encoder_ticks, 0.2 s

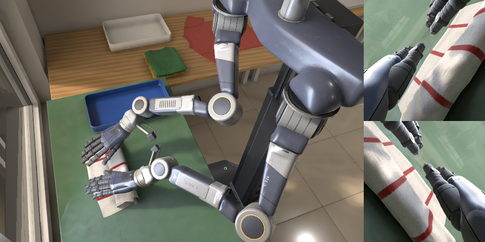R joints -64 61 114 87 -1 -45 -94, 560 -90 846, 29 -3 -96, 90 36 26, 30, tips 56 104 75, 27 143 97, 4 153 102, -17 145 98, -40 122 85. L joints 40 46 -98 85 3 -44 50, 562 70 847, 28 3 -96, -90 37 -25, 29, tips 55 -104 74, 27 -143 97, 5 -153 102, -17 -145 97, -40 -123 85. Torso joints 641. Base. Camera 541 540 1791, -24 -58 -78, -94 33 5
1325,2743,3342,3032,2033,1538,976,30,56,104,75,27,143,97,4,153,102,-17,145,98,-40,122,85,2501,2572,930,3016,2077,1544,2622,29,55,-104,74,27,-143,97,5,-153,102,-17,-145,97,-40,-123,85,641,0,0,2048

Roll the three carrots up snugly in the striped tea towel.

1328,2696,3350,3007,2082,1540,963,30,56,104,75,26,143,97,4,153,102,-17,145,97,-40,122,85,2495,2523,926,2985,2009,1564,2643,30,56,-104,75,26,-144,97,5,-153,102,-17,-144,98,-40,-123,85,641,0,0,2048
